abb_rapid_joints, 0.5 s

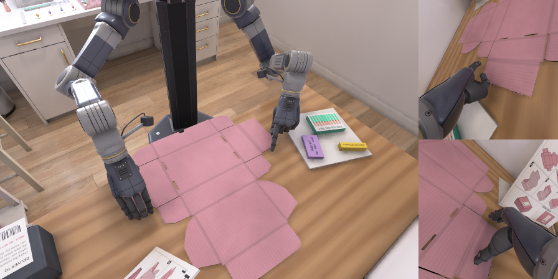R joints 37 67 -59 66 55 -73 1, 648 -245 31, -7 -1 -100, 96 27 -7, 96, tips 15 -12 123, 21 106 124, 4 106 125, -13 107 122, -28 104 102. L joints 46 41 -47 98 42 -93 -11, 509 233 6, -9 5 -100, -89 45 10, 0, tips 30 -83 87, 26 -144 97, 6 -40 64, -10 -38 58, -21 -38 55. Torso joints 460. Base. Camera 988 -156 639, -61 18 -77, 26 96 2
T_ROB_R: MoveAbsJ [37.2,67.1,-58.7,65.8,55.0,-73.0,1.5], vmax, fine, tool0;
T_ROB_R: g_MoveTo 96.0;
T_ROB_R: Set_thumb [15.0,-12.2,123.0];
T_ROB_R: Set_index [21.1,106.0,124.1];
T_ROB_R: Set_middle [3.9,105.9,125.3];
T_ROB_R: Set_ring [-12.5,106.7,121.6];
T_ROB_R: Set_little [-28.1,104.4,102.2];
T_ROB_L: MoveAbsJ [46.4,40.9,-46.7,98.4,41.7,-92.7,-11.0], vmax, fine, tool0;
T_ROB_L: g_MoveTo 0.0;
T_ROB_L: Set_thumb [30.2,-83.2,87.4];
T_ROB_L: Set_index [26.4,-143.6,96.6];
T_ROB_L: Set_middle [5.6,-40.0,64.3];
T_ROB_L: Set_ring [-9.6,-37.6,58.3];
T_ROB_L: Set_little [-21.2,-37.9,54.6];
Set_torso [459.7];
Set_base [0.0,0.0,0.0];

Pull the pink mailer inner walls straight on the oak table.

T_ROB_R: MoveAbsJ [37.6,65.9,-59.1,66.1,54.0,-72.0,1.5], vmax, fine, tool0;
T_ROB_R: Set_thumb [14.9,-12.0,123.1];
T_ROB_R: Set_index [21.1,105.6,124.3];
T_ROB_R: Set_middle [3.9,105.5,125.2];
T_ROB_R: Set_ring [-12.6,106.7,121.6];
T_ROB_L: MoveAbsJ [46.8,40.2,-47.0,98.2,41.3,-92.2,-11.7], vmax, fine, tool0;
T_ROB_L: Set_thumb [29.8,-83.2,87.9];
T_ROB_L: Set_middle [5.7,-40.0,64.2];
T_ROB_L: Set_ring [-9.7,-37.5,58.3];
T_ROB_L: Set_little [-20.3,-37.7,53.9];
Set_base [0.0,-0.2,0.0];
